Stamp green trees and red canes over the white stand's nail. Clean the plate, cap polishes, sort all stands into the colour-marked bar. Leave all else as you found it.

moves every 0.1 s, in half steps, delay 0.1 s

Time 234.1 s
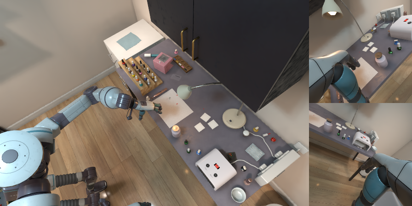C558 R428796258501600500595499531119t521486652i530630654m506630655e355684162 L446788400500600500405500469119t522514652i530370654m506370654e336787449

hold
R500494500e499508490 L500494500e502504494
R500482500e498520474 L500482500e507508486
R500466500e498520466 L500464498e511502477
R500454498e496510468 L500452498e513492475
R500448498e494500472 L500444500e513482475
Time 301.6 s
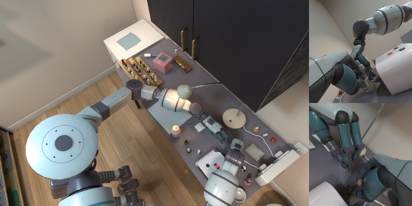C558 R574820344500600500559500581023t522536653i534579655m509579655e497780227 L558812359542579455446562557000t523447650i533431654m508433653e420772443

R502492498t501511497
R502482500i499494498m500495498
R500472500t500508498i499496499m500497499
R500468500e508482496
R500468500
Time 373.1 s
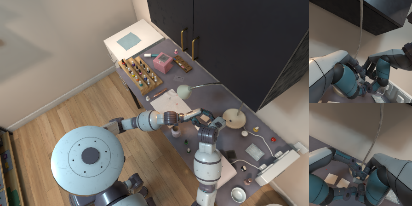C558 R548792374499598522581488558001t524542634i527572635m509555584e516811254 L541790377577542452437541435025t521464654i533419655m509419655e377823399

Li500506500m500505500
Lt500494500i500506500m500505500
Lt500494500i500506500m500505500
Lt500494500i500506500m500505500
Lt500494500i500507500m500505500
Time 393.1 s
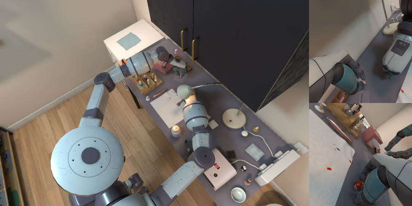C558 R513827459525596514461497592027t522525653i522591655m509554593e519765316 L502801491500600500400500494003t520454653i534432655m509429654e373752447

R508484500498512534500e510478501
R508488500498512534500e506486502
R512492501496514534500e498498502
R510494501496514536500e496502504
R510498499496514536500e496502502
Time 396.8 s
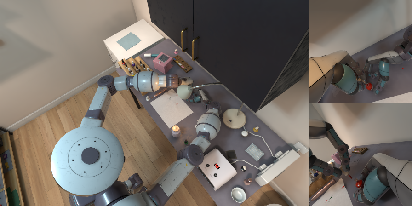C558 R515830458414545525528500596020t522530653i522587655m508554592e505776323 L511810457500600500427500431003t521454653i534432655m509429654e376758446

Rt499504500i500496500
Rt499504500i500496500
Rt499504500i500496500
Rt499504500i500495500
Rt499504500i501495500
Rt499503499i500497499
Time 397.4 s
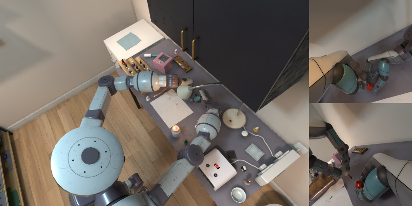C558 R515830458414545525528500596012t522535654i523581655m508554592e505776323 L511810457500600500427500431003t521454653i534432655m509429654e376758446

Rt500508498i501493498m501500497
Rm501500496
Rt500506499i501495499
Rm500500496
Rm500500496
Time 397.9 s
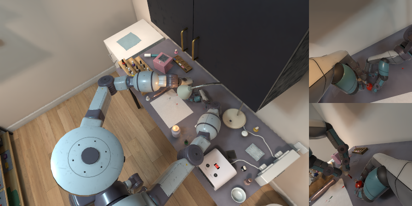C558 R515830458414545525528500596011t522536653i523580655m509554589e505776323 L511810457500600500427500431003t521454653i534432655m509429654e376758446

Rm500500496
Rm500500496
L502502500502500500500t499492498m500505498
Rm500500497 L504508500504500502500
L504514498508500504500
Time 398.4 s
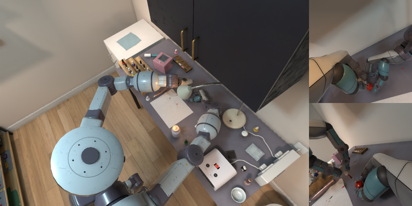C558 R515830458414545525528500596011t522536653i523580655m509554583e505776323 L511810457500600500427500431003t521454653i534432655m509429654e376758446

Rm500501498 L504516500508500502500
L504516500506500502500
L502514500
L500512498
L500508500
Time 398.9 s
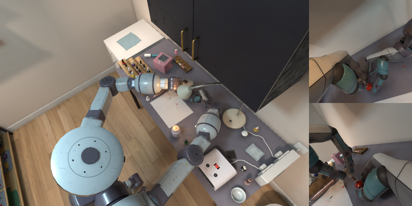C558 R515830458414545525528500596011t523536653i523580655m509555580e505776323 L512814457498600505427502432003t521454654i534432655m509429654e378760445

hold
hold
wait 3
L500500498
hold
hold
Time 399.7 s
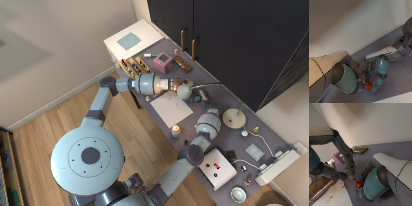C558 R515830458414545525528500596011t523536653i523580655m509555580e505776323 L512815457498600506427503432003t521454654i534432655m509429654e378760445

hold
L500508500
L500516500
L500520500
L500518500
L500512500
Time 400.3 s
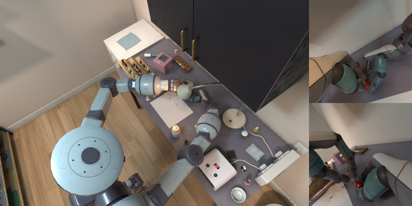C558 R515830458414545525528500596011t523536653i523580655m509555580e505776323 L512818457498600505427502432003t521454654i534432655m509429654e378762445

hold
L500502500
hold
hold
hold
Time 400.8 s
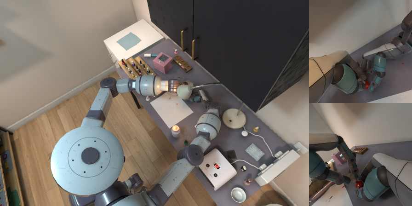C558 R515830458414545525528500596011t523536653i523580655m509555580e505776323 L512819457498600506427503432003t521454654i534432655m509429654e378762445

hold
Lt499491497
Lt499490496m500506497
Lt500489496i499504498m500507497
Lt499491497i499504499m500506498
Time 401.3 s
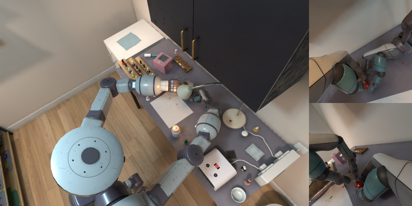C558 R515830458414545525528500596011t523536653i523580655m509555580e505776323 L512819457498600506427503432003t521454653i534432655m509429654e378762445

Lt499492498i499503499m500505498
hold
hold
Lt500490497m499506497
L498502500t500488496i499504498m499507497
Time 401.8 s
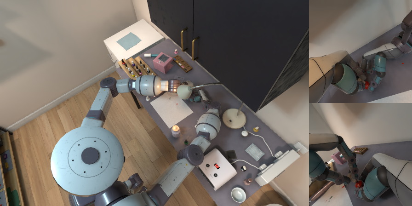C558 R515830458414545525528500596011t523536653i523580655m509555580e505776323 L512819457498600506427503432003t521454653i534432654m509429654e378762444

L500502498t500490497i499503499m499506498
Lt500492498
Lt500491497i499504499m500506497
L502500500t500490497m500507497
L502502502t500489496i499505498
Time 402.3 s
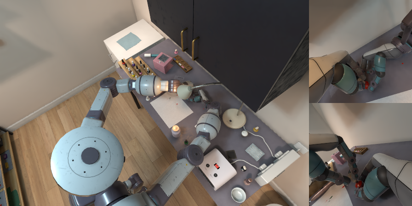C558 R515830458414545525528500596011t522536653i523580655m509555580e505776323 L512819457498600506427503432003t521454653i534432655m509429654e378762444

L502502504t499492498i499503499m500505498
hold
R500500500 L498502502t500491497
Lt500490497i499504499m500506498
L496502502t500489496m500507497
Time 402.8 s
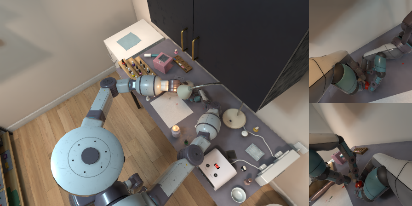C558 R515830458414545525528500596011t522536653i523580655m509555580e505776323 L512819457498600506427503432003t521454653i533432655m509429654e378762444

Li499505498
hold
Li499504498
hold
hold
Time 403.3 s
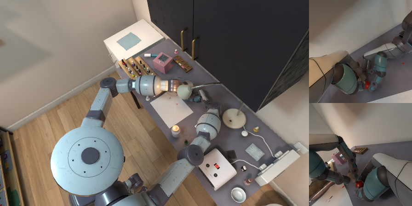C558 R515830458414545525528500596011t522536653i523580655m509555580e506776323 L512819457498600506427503432003t521454653i534432654m509429654e378762445

L500500498
L500502496
L502502496t500491498i499503500m499505498
L502502496t500492498
L504502498t500491497i499503499m500506497
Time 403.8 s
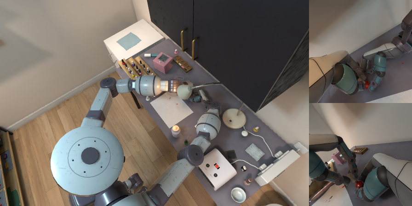C558 R515830458414546525528500596011t522536653i523580655m509555580e506776323 L512819457498600506427503432003t521454653i533432655m509429654e378762444

L504502500t500489497i499504498
L504502502m500507497
L504502502m499506497
L502502504t500489496
L498502504m500507497
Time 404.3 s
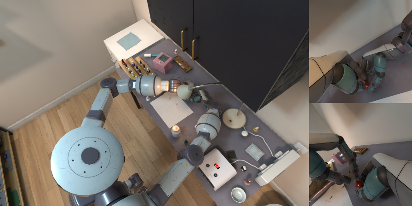C558 R515830458414546525528500596011t522536653i523580655m509555580e506776323 L513819457498600506427502432002t520454653i533432654m509429654e379762444

L496500504
L496500500t500490497m500506498
Rt501505499i500495499 L496500498t500492498i499502499m500505498
L498502496
L500502496
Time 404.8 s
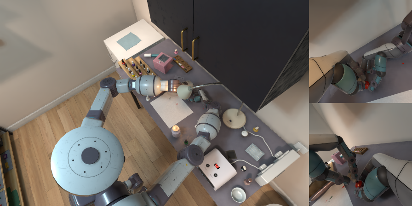C558 R515830458414546525528500596011t523536653i523580655m509555580e506776323 L512819457498600506427503432003t521454653i533432654m509429654e378762444

L504502494
L506502496
L506502500t500490497i499504499m499506498
Lt500489496m499507497
hold
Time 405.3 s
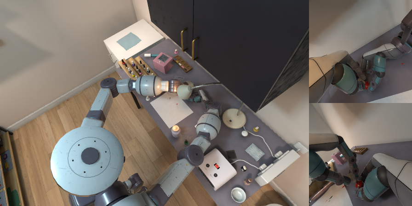C558 R515830458414545525528500596011t523536654i523580655m509555580e506776323 L513819456498600506427503432003t521454653i533432655m509429654e379763444

Li499505498
Lt500489497
hold
L502502502
L502502504
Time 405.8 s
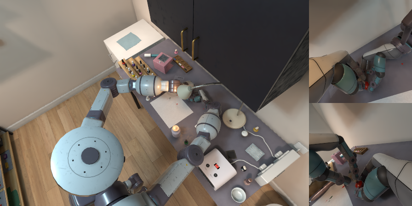C558 R515830458414546525528500596011t523536654i523580655m509555580e506776323 L513819456498600506427503432003t520454653i533433654m509429654e379763444

L502502506
L498502506
L496502504t500491497i500503499
L494502502t500489497
L496500498i499504499
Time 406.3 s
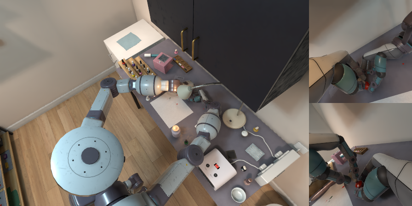C558 R515830458414546525528500596011t523536654i523580655m509555580e505776323 L512819457498600505427502432002t521454653i534432654m509429654e378763444

hold
L500502496t499491497i499503499
L502502496t499493498m500505498
L504502498
L504502500
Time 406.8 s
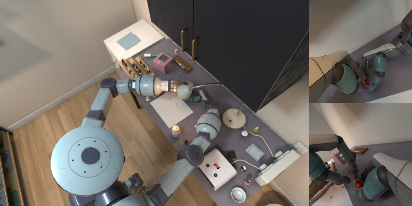C558 R515830458414546525528500596011t523536654i523580655m509555580e506776323 L512819457498600506427503432003t520454653i534432655m509429654e378763444

L504502502t500491497m500506498
L502502504t500489497
Lt500488496i499504498m500507497
L498502504
Li499504499
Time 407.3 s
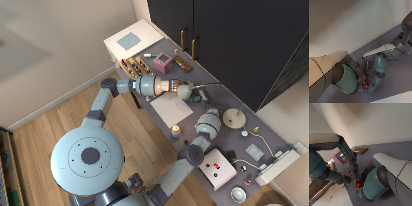C558 R515830458414546525528500596011t523536654i523580655m509555580e506776323 L513819457498600506427502432002t521453653i534432654m509429654e379763444

L496502502t500491497i499503499m499506498
L498502498t500490497i499504499
L498500498t500489497m499507497
L500502498
Lt499493498i499503499m500506498
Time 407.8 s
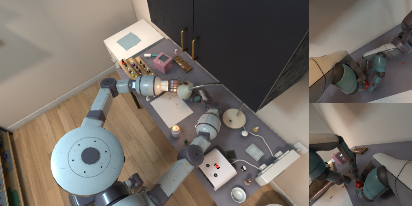C558 R515830458414546525528500596011t523536654i523580655m509555580e506776323 L512819457498600506427503432002t521453653i534432655m508429654e378763444

L502502498
L502502500t500491497m500506497
Lt500490497i499504499
L502502500t500488496m500507497
hold
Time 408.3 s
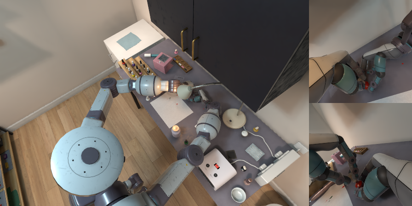C558 R515830458414546525528500596011t523536654i523580655m509555580e506776323 L512819457498600506427503432003t521454653i534432655m509429654e378763444

Li499504498
Lm500506497
hold
L500502502
L500500504
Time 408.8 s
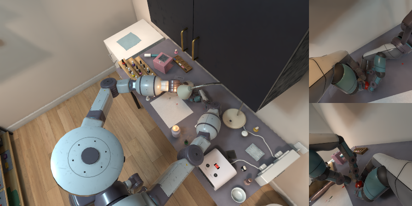C558 R515830458414546525528500596011t523536654i523580655m509555580e506776323 L512819457498600506427503432002t521453653i534432654m509428654e379763444

L498502504
Lt500492498i499503500
Li499503499
L498502500t500491497
Lt500489496i499504498m499507497
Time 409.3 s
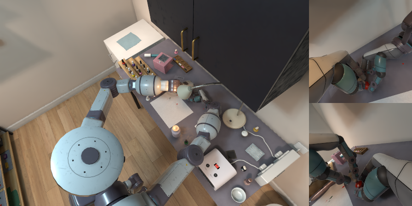C558 R515830458414546525528500596011t523536654i523580655m509555580e505776323 L512819457498600505427503432003t521454653i534432655m509429654e378763444

L498502498
L500500496t500490497
L502500498t500493498i499502499m500506498
L504502500
L504502502
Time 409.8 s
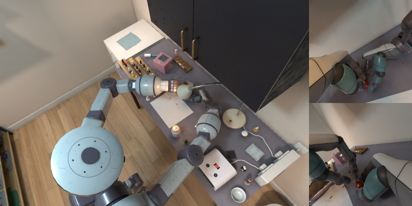C558 R515830458414546525528500596011t523536654i523580655m509555580e506776323 L512819457498600506427503432003t521454653i533432654m509429654e378763444

Lt499492498
L500502504t499490497i499504499
Rt500505498 Lt500489497m500506497
L498502504
L496502502t500489496
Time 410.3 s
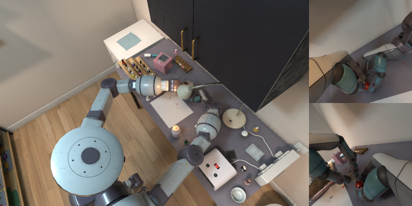C558 R515830458414546525528500596011t523536653i523580655m509555580e505776323 L513819457498600506427503432003t521454653i533432655m509429654e378763444

L494502500
L496502498
Rt500506499i501494499 L498502496
L502502494
L504502496
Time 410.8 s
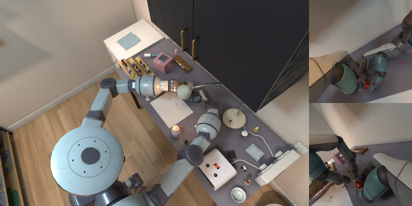C558 R515830458414546525528500596012t522535653i523579655m509555580e506776323 L512819457498600506427503432003t521453653i533432655m509428654e378763444

L506502498
L506502502
L504502504
L502502506
L498502506
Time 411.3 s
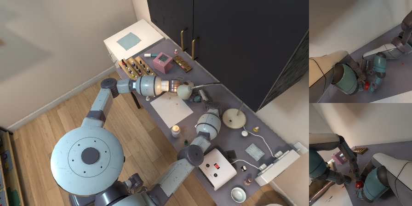C558 R515830458414545525528500596011t522535653i523580655m509555580e506776323 L513819457498600506427502432003t521453653i533432655m509429654e379763444

L496502506
hold
Lt500491498
Lt499493498i500503499m499506498
hold
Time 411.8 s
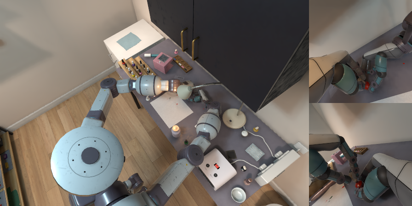C558 R515830458414545525528500596011t522536653i523580655m509555580e506776323 L512819458498600505427502432003t521454653i533432655m509429654e378763444

hold
hold
hold
hold
Rt500507499i501493498 L500502500
